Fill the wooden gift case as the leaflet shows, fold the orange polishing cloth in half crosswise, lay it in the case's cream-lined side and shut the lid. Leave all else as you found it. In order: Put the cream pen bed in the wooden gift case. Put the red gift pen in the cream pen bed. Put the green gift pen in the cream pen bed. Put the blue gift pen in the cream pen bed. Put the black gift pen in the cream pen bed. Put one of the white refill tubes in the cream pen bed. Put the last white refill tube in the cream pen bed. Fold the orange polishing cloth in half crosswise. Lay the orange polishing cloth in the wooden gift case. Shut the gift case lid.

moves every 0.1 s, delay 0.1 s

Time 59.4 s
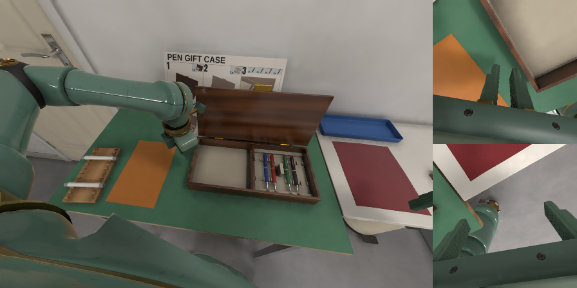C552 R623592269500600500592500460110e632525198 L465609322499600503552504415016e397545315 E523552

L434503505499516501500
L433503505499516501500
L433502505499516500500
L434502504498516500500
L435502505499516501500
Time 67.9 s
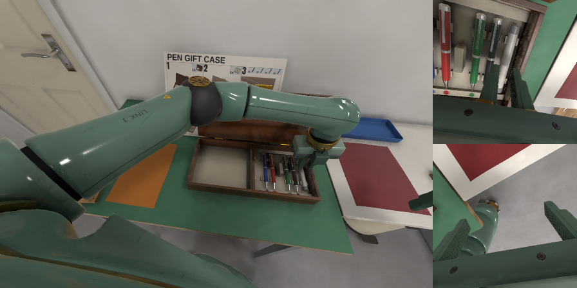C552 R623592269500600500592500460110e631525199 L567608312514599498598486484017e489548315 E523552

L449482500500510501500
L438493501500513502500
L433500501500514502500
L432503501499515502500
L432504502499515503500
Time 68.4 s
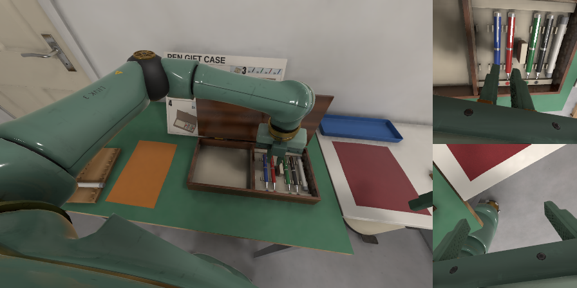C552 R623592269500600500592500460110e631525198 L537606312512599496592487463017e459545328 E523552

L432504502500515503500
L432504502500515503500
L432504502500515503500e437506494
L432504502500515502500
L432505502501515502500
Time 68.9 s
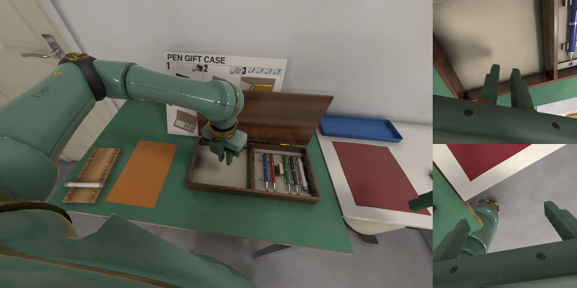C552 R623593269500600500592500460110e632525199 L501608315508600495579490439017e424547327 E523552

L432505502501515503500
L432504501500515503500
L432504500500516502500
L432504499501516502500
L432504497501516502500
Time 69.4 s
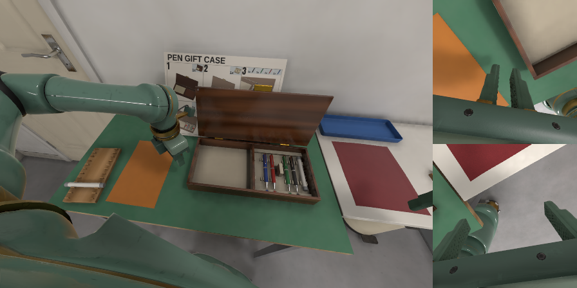C552 R623593269500600500592500460110e632525199 L465610316505600495558493419017e390545309 E523552

L432503495501517502500
L432502494501517502500
L432502492501517502500
L432502489501518502500e473481434
L433501486501518502500e480483432
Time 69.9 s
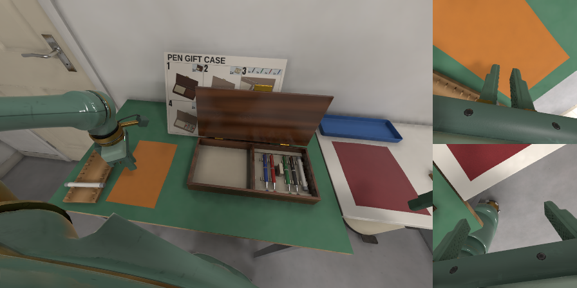C552 R623593269500600500592500460110e632525199 L428611312502600497529497404017e369536276 E523552

L436501484502518501500e489486434
L438500482502518501500e495488435
L446499482501516501500e500492445
L460499485501512501500e503496461
L476500490500508501500e502498476
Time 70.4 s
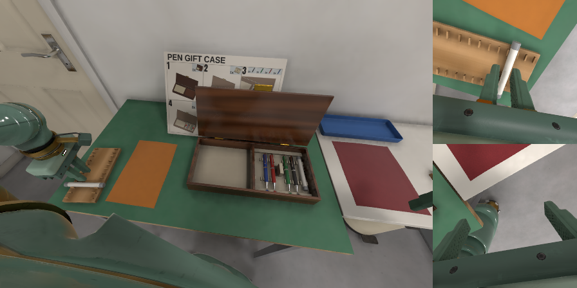C552 R623592269500600500592500460110e632525199 L398611304500600500500500400017e366530244 E523552

L489500496
hold
L500499500500500500500
hold
hold
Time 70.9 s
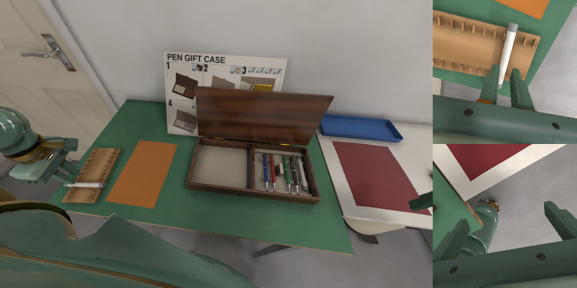C552 R623592269500600500592500460110e632525198 L395611303500600500496500400017e366530241 E523552

L500509500500500500509
L500518499
L501521499
L500521500
L500519500e498508505
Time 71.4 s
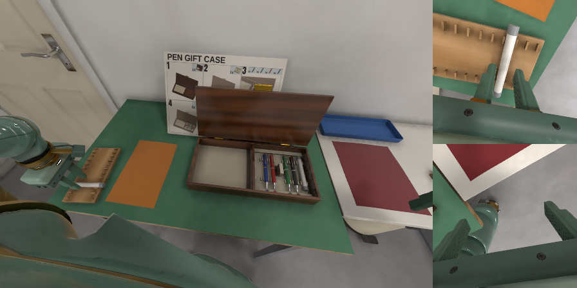C552 R623592269500600500592500460110e632525198 L395620303500600500496500400026e366532245 E523552

L500514500
L500508500
hold
hold
hold
L500499499500500500483
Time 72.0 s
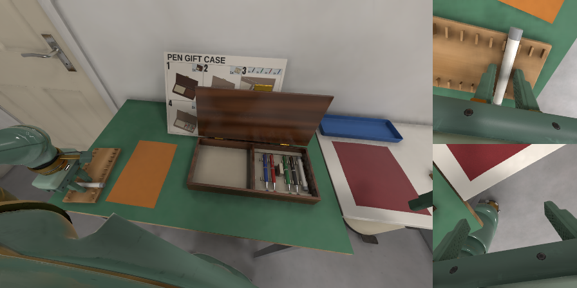C552 R623592269500600500592500460110e632525199 L396624303500600500496500400026e365534247 E523552

hold
hold
hold
L500493500500500500494
L500481500
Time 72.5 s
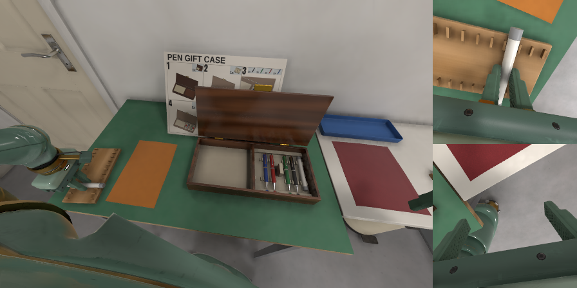C552 R623592269500600500592500460110e632525198 L396623303500600500496500400014e366534246 E523552

L509473504500497500500
L524471512501494500504e500496514
L541478521501491500500e498504533
L554489525501487500500
L561496525501485500500
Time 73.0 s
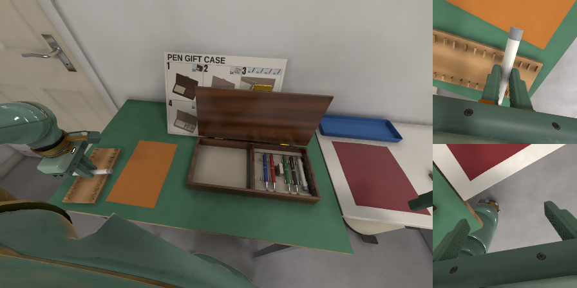C552 R623592269500600500592500460110e632525199 L415611312499600501513501401014e366533259 E523552

L563498522502484500500
L564497518502483500500
L566495514503481500500
L566495511503480500500
L566496507502480500500e547515564
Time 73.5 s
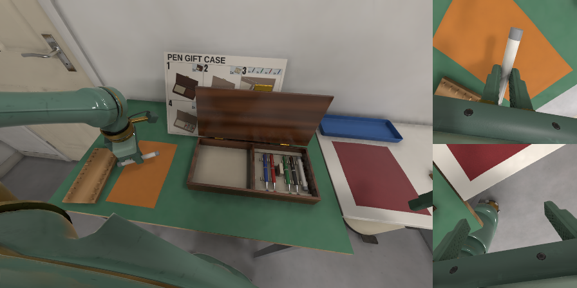C552 R623592269500600500592500460110e632525199 L447609319498600504542505410014e380543297 E523552

L567496503502479500500e557509561
L567495501502479500500
L566496498502479500500
L566496496502478500500
L566497495501478500500
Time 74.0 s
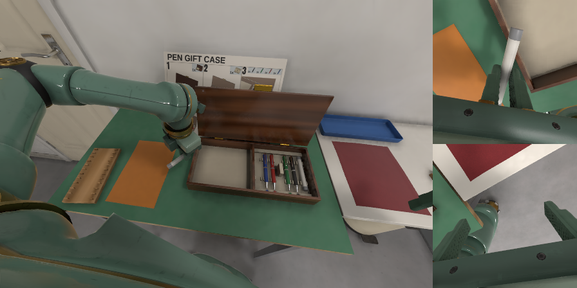C552 R623592269500600500592500460110e632525199 L483607319493600506574509433014e415544325 E523552

L566498494501478501500
L566499494502478501500
L566500495502479500500
L566502496501480500500
L564503497500480500500e565502489
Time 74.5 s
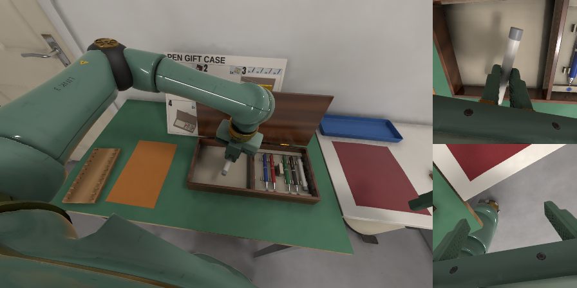C552 R623592269500600500592500460110e632525199 L519608316487599504594514467014e456540329 E523552

L556503498500483500500
L542503499501487499500
L526502500501492499500
L510501501
hold
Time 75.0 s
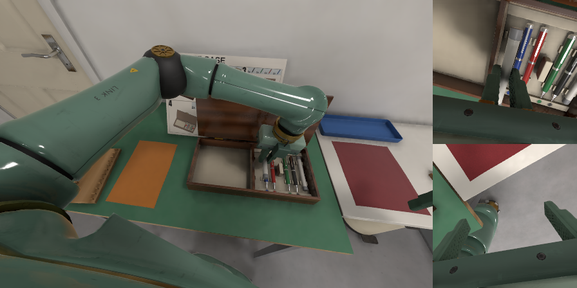C552 R623593269500600500592500460110e631525199 L539609315486599502598514487014e476541323 E523552

hold
hold
L499510501
L498520501
L498522501500501500500
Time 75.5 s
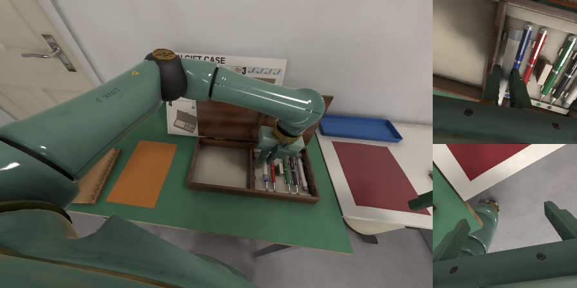C552 R623593269500600500592500460110e631525199 L539614316486599502598514487014e475544323 E523552

L497519501
L497515500
L498511499
L499506500
hold
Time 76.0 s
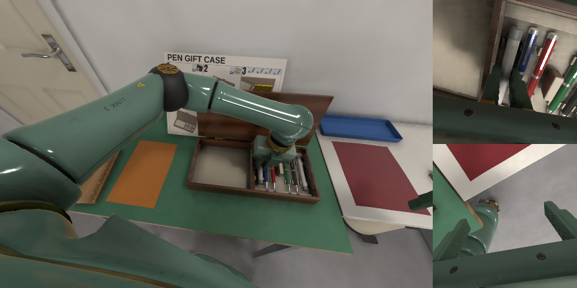C552 R623593269500600500592500460110e631525199 L538621316486599502598514486014e475549323 E523552

hold
hold
L499500499500500500510
L499500499500500500503
L499498500
L500494500
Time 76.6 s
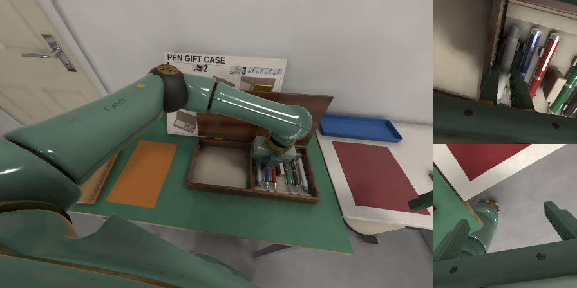C552 R623593269500600500592500460110e632525199 L538621316486599502598514486017e475549323 E523552

L502484499
L504472499
L497468495500508499500
L484473487499523498500e481489509
L472484482499535498500e470500511
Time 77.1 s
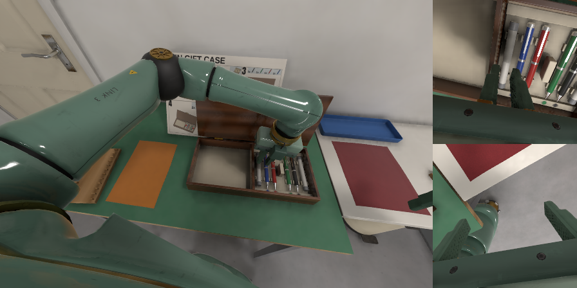C552 R623593269500600500592500460110e631525199 L535608313488599504595512471017e471542325 E523552

L465495480498541498500e465508510
L463501477497544498500e463514508
L462503476497545499500e463517506
L461504476497545499500e463518503
L460504476497545499500e464518500
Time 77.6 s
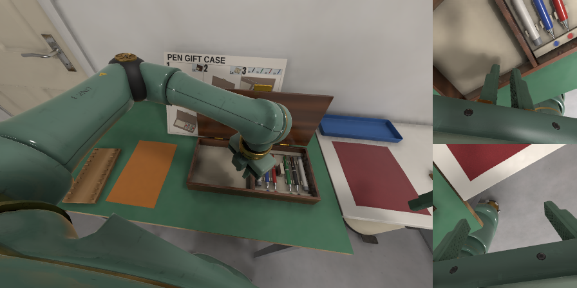C552 R623593269500600500592500460110e631525199 L516607302498600506544506411017e451549329 E523552

L460505476497545500500e464518498
L461506476496544501500e466519496
L465506478496539502500
L473506483497531502500
L482504489498520501500
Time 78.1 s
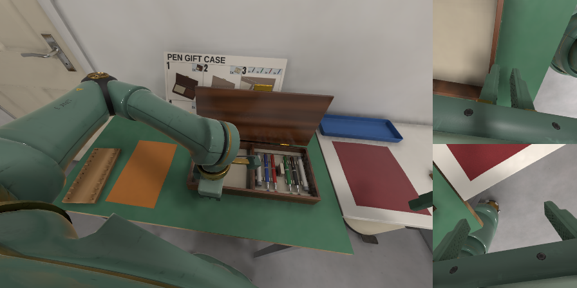C552 R623592269500600500592500460110e632525198 L497610290500600501472501404017e434557327 E523552

hold
L498500498500502501500
hold
L500500500500500500500
hold
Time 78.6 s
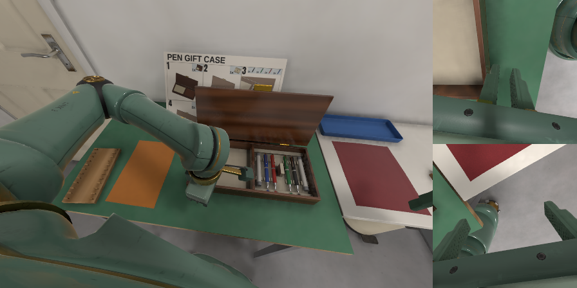C552 R623592269500600500592500460110e631525199 L495611289500600500464500407017e433558327 E523552

hold
hold
R498500500500501501500
R493501501501503503500
R489501502502505505500
R485502503502508507500
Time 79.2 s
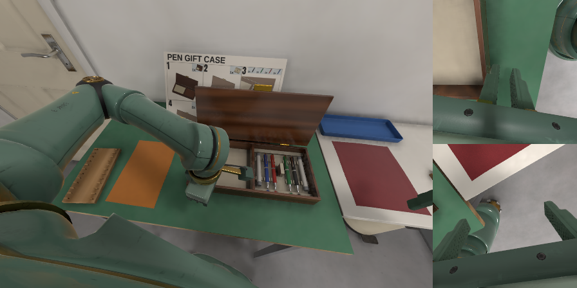C552 R621593270497600501590503457110e632526198 L495611289500600500465500407017e433558327 E523552

R481502505502510509500
R476502506502512512500e500501500
R472500507502515514500
R468498507501518516500
R465497508501521519500e499503498
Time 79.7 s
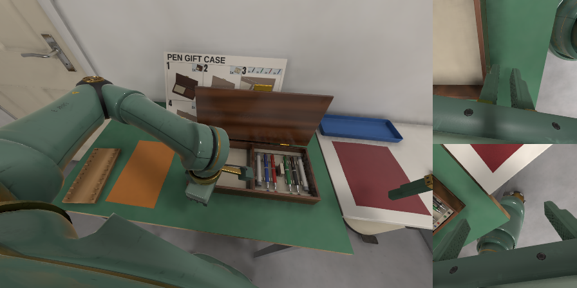C552 R609594273478597507575522438110e632528199 L495611289500600500464500407017e433558327 E523552

R463494510499523522500
R461490512497526525500
R461486514495529527500
R462482515492531529500e501506498
R464478516489533532500e500504498
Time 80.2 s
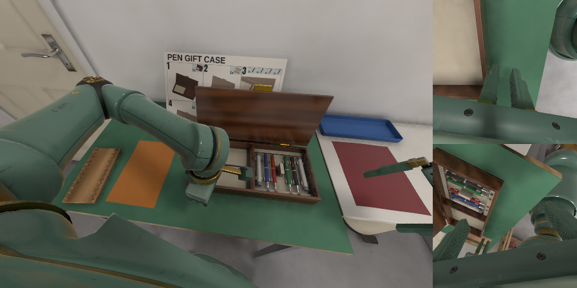C552 R588589280445580522522540411110e632530199 L495611289500600500464500407017e433558327 E523552

R467475519486535534500
R473472521482536537500
R480471523478537540500
R488470526475538542500
R496471528473538544500
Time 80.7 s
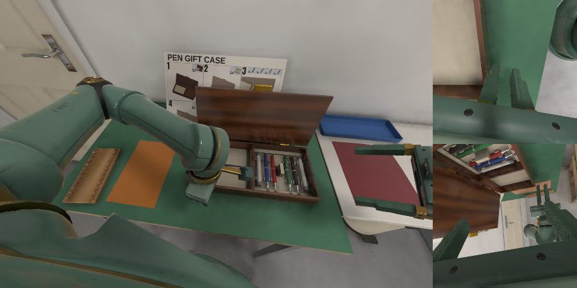C552 R574575292425546547445496417110e632534198 L495611289500600500465500407017e433558327 E523552

R506475530471538546500
R516480531470538548500
R525487530470538548500
R531495528470538547500
R536503523470538545500
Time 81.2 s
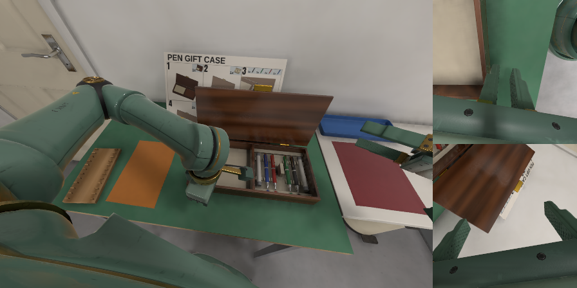C552 R582565308444520580452413488110e632536197 L495611289500600500465500407017e433558327 E523552

R538512517470537544500
R538521510470537543500
R535529502470537541500
R529534493470536539500
R522538484469535537500
